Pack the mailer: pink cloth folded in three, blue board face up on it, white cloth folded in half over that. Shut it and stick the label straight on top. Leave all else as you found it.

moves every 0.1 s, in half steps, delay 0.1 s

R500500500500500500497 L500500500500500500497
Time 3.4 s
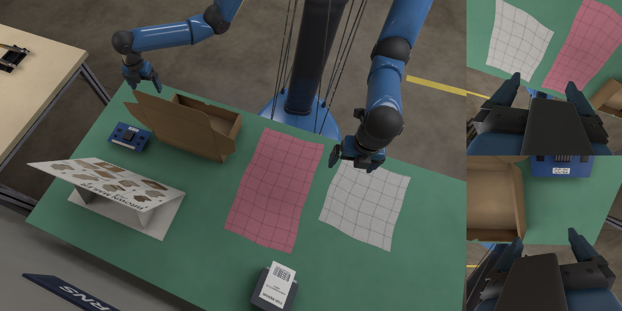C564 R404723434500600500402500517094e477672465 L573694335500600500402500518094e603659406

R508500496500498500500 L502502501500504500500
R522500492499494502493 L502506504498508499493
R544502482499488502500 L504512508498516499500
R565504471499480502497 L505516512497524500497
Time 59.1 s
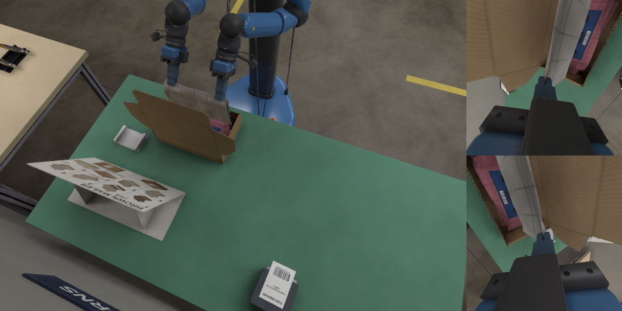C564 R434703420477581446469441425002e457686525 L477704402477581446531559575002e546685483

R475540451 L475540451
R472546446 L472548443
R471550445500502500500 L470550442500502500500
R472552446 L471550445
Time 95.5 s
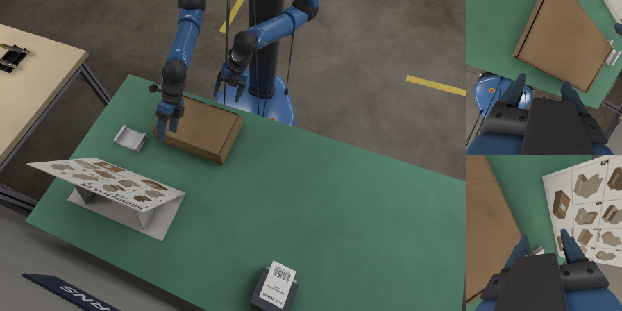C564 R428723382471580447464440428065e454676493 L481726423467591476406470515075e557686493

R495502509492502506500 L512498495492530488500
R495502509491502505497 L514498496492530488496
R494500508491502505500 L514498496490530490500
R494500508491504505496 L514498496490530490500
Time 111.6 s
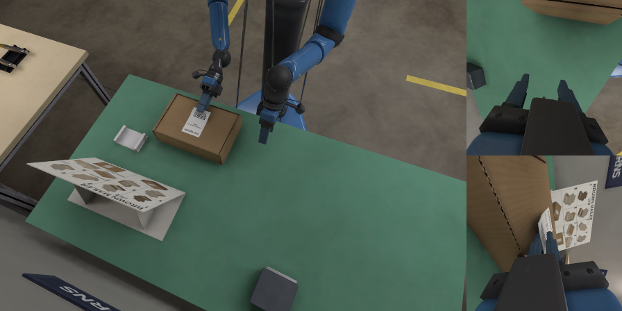C564 R455737414463534414486406469012e473679535 L517725378486594469537534586061e574686457

R505496509
R507494516
R508490522
R510490526
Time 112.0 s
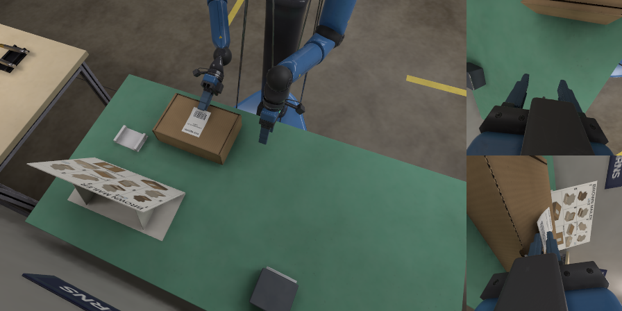C564 R456736418463534414486406469012e471678538 L517725378486594469537534586061e574686457

R511492525
R509494518
R505496512
hold
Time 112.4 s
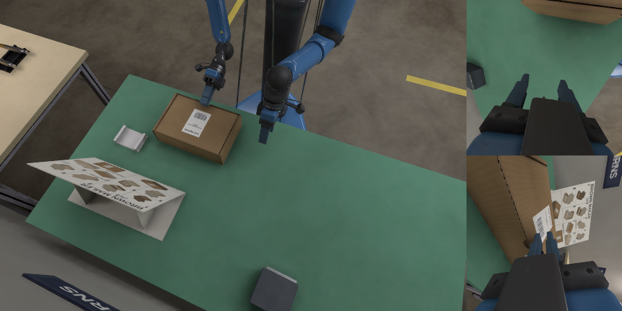C564 R458735422463534414486406469012e467676542 L517725378486594469537534586061e574686457

hold
hold
hold
R498502496507502498497
R496502489514502496495
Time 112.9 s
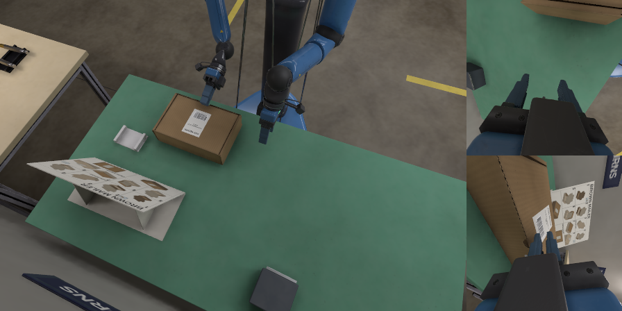C564 R458735422462536415485407467012e468676541 L517725378486594469537534586061e574686457

R493502484520500491500
R491502480525500489500
R492502478527500489495
R494502479527500489500
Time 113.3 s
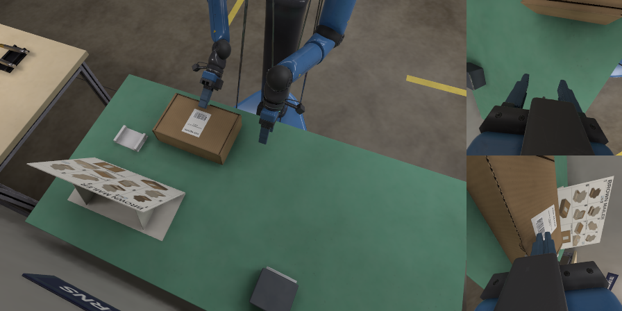C564 R456736418465553423479415451000e474678538 L517725378486594469537534586061e574686457

R494504479525498489500
R495508481522498489500
R496510483514498493500
R496512489507500498500
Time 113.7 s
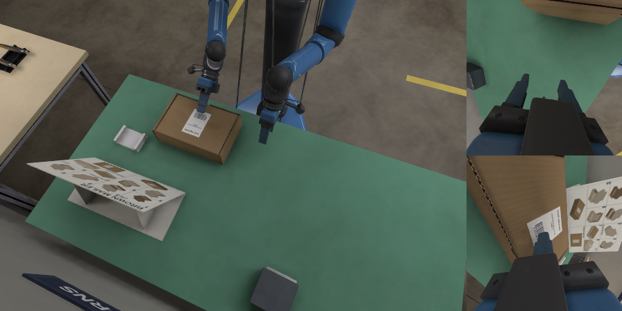C564 R455737413470566431474425439000e477681531 L517725378486594469537534586061e574686457

R498512496
R500512500
R500512500
R500508500
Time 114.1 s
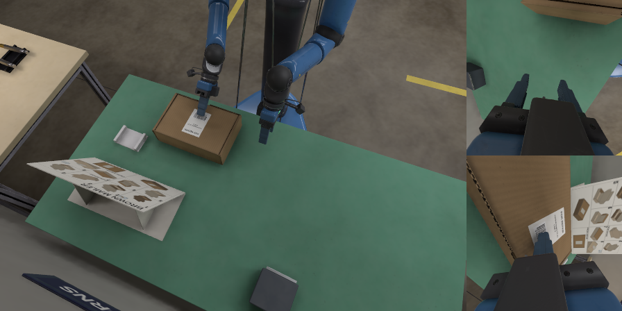C564 R455739413470567432473426439000e477681530 L517725378486594469537534586061e574686457

R500508500
R500506500
R498496499
R495486491
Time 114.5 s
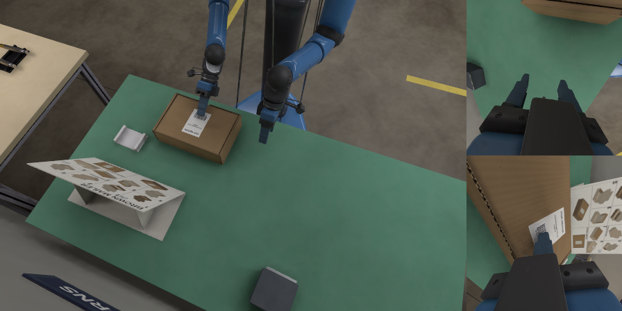C564 R455739413470567432473426438000e477681530 L517725378486594469537534586061e574686457

R485484464
R478494448
R482506462
R494512485
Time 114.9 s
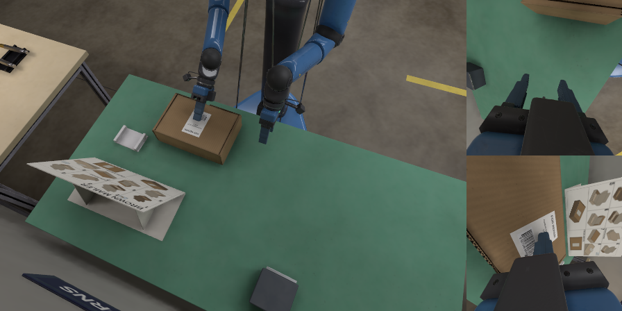C564 R451738405470567432473426438000e478683523 L517725378486594469537534586061e574686457

R500512497
R500510503
hold
hold
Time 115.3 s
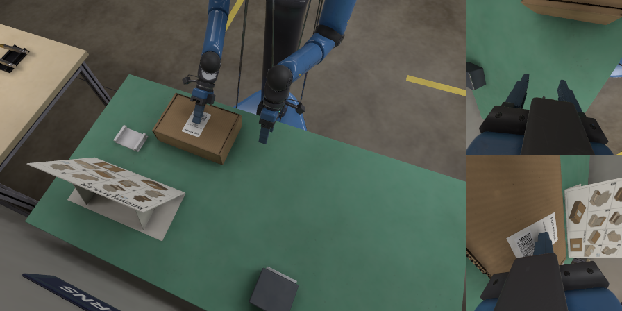C564 R451739403470566432473425439000e478684521 L517724379486594469537534586061e574686457

R500496500
R495486493
R486484467
R476494447
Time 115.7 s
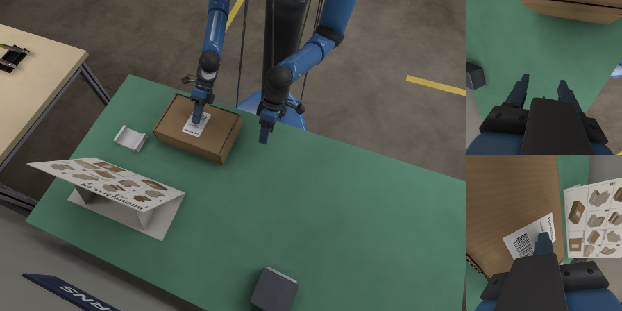C564 R449737400470567432473426438000e478685518 L517725378486594469537534586061e574687457

R483506460
R493514486
R500514500
R502508501
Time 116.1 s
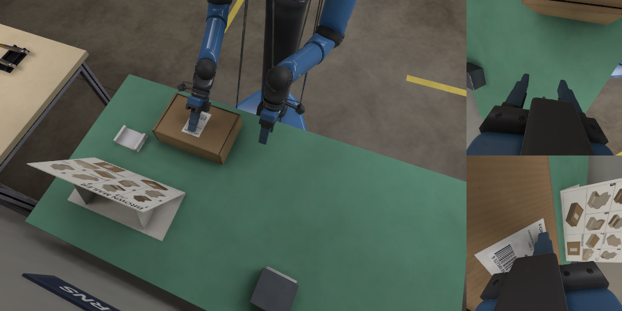C564 R447739395470567432473426438000e477686513 L517725378486594469537534586061e574686457

hold
R500508503
hold
hold
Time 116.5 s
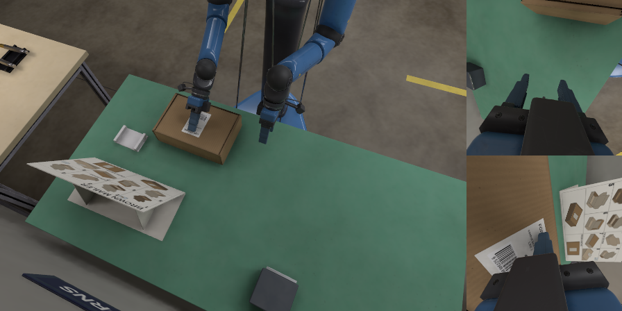C564 R447739395470566432473425439000e477686512 L517725379486594469537534586061e574686457

R500500503501500498510
R502488504501500498521
R505468512
R511448522500500500540
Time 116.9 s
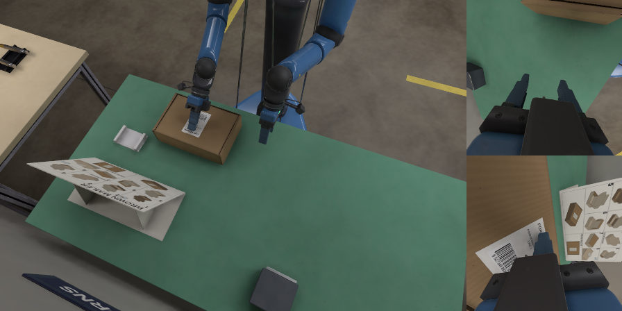C564 R447736396470567432473426439005e477685514 L517725378486594469537534586061e574687457

R516436537
R521428546500500500531
R522430549
R520436548
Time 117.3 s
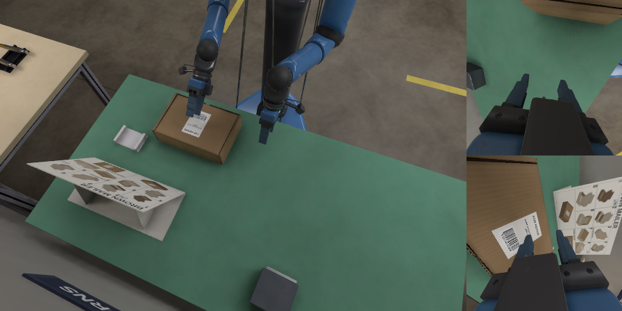C564 R452721406470567432473426439050e478683525 L517725378486594469537534586061e574686457

R515452536
R511468522
R505484509
hold
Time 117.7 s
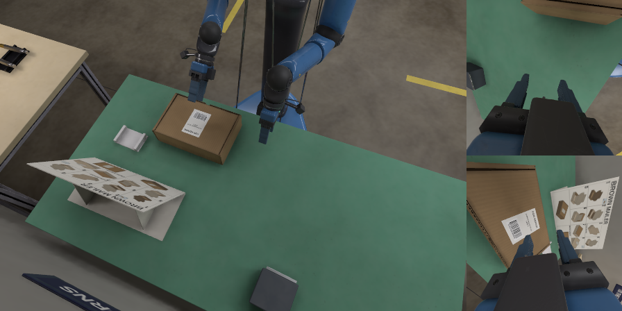C564 R454713411470567432473426439050e477681531 L517725378486594469537534586061e574686457

hold
hold
hold
hold
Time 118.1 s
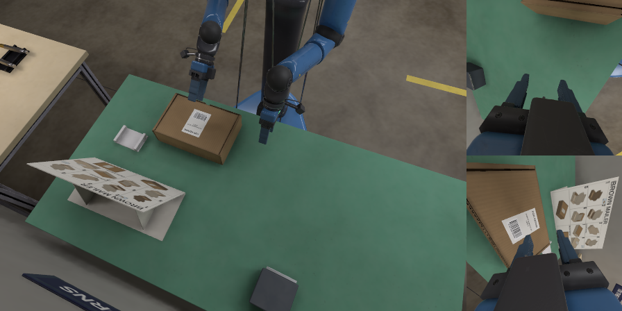C564 R454713411470567432473426439050e477681531 L517725378486594469537534586061e574686457

hold
hold
hold
hold
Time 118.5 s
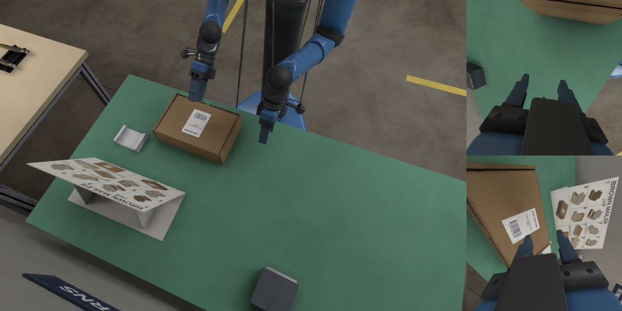C564 R454713411470567432473426439050e477681531 L517725378486594469537534586061e574686457

done
